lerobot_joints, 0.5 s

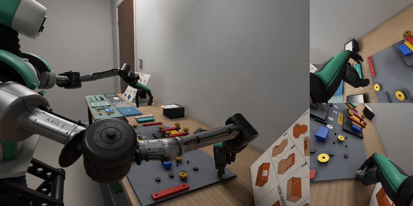R joints 69 39 -50 50 93 -72 -63, 637 -297 36, 2 1 -100, 49 87 2, 3, tips 15 33 124, 16 58 125, 7 44 72, -10 40 64, -21 39 58. L joints 76 58 -63 104 51 -79 54, 579 259 147, 1 0 -100, -98 -18 -1, 62, tips 15 -8 124, 24 -85 125, 6 -85 125, -10 -40 66, -21 -39 60. Torso joints 250. Base. Camera 212 -714 400, 40 89 -23, 91 -41 1
{"right_j1.pos": 68.9, "right_j2.pos": 39.0, "right_j3.pos": -49.6, "right_j4.pos": 49.9, "right_j5.pos": 92.9, "right_j6.pos": -72.1, "right_j7.pos": -63.1, "right_grip.pos": 3, "right_thumb_x.pos": 15.2, "right_thumb_y.pos": 33.1, "right_thumb_z.pos": 124.2, "right_index_x.pos": 15.9, "right_index_y.pos": 58.3, "right_index_z.pos": 125.1, "right_middle_x.pos": 6.5, "right_middle_y.pos": 43.7, "right_middle_z.pos": 72.5, "right_ring_x.pos": -9.8, "right_ring_y.pos": 40.0, "right_ring_z.pos": 64.0, "right_little_x.pos": -21.3, "right_little_y.pos": 39.2, "right_little_z.pos": 57.9, "left_j1.pos": 76.2, "left_j2.pos": 57.6, "left_j3.pos": -62.9, "left_j4.pos": 104.2, "left_j5.pos": 51.5, "left_j6.pos": -78.5, "left_j7.pos": 53.5, "left_grip.pos": 65, "left_thumb_x.pos": 15.4, "left_thumb_y.pos": -8.1, "left_thumb_z.pos": 124.4, "left_index_x.pos": 23.7, "left_index_y.pos": -84.9, "left_index_z.pos": 125.4, "left_middle_x.pos": 6.4, "left_middle_y.pos": -85.2, "left_middle_z.pos": 125.4, "left_ring_x.pos": -9.7, "left_ring_y.pos": -40.4, "left_ring_z.pos": 66.0, "left_little_x.pos": -21.0, "left_little_y.pos": -39.1, "left_little_z.pos": 59.8, "t1.pos": 249.9, "forward.pos": 0.0, "left.pos": 0.0, "turn_left.pos": 0.0}

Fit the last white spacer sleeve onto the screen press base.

{"right_j1.pos": 67.1, "right_j2.pos": 44.5, "right_j3.pos": -51.0, "right_j4.pos": 65.6, "right_j5.pos": 93.5, "right_j6.pos": -71.6, "right_j7.pos": -53.6, "right_grip.pos": 0, "right_thumb_x.pos": 16.2, "right_thumb_y.pos": 45.1, "right_thumb_z.pos": 121.2, "right_index_x.pos": 17.9, "right_index_y.pos": 47.3, "right_index_z.pos": 122.1, "right_middle_x.pos": 6.6, "right_middle_y.pos": 43.8, "right_middle_z.pos": 66.7, "right_ring_x.pos": -9.7, "right_ring_y.pos": 40.0, "right_ring_z.pos": 58.4, "right_little_x.pos": -20.7, "right_little_y.pos": 40.0, "right_little_z.pos": 53.4, "left_j1.pos": 76.0, "left_j2.pos": 57.6, "left_j3.pos": -63.0, "left_j4.pos": 104.2, "left_j5.pos": 51.4, "left_j6.pos": -78.4, "left_j7.pos": 53.6, "left_grip.pos": 65, "left_thumb_x.pos": 15.4, "left_thumb_y.pos": -8.3, "left_thumb_z.pos": 124.4, "left_index_x.pos": 23.7, "left_index_y.pos": -84.8, "left_index_z.pos": 125.4, "left_middle_x.pos": 6.3, "left_middle_y.pos": -85.1, "left_middle_z.pos": 125.4, "left_ring_x.pos": -9.8, "left_ring_y.pos": -40.4, "left_ring_z.pos": 65.2, "left_little_x.pos": -21.7, "left_little_y.pos": -39.2, "left_little_z.pos": 59.4, "t1.pos": 251.3, "forward.pos": 0.0, "left.pos": 0.1, "turn_left.pos": 0.0}
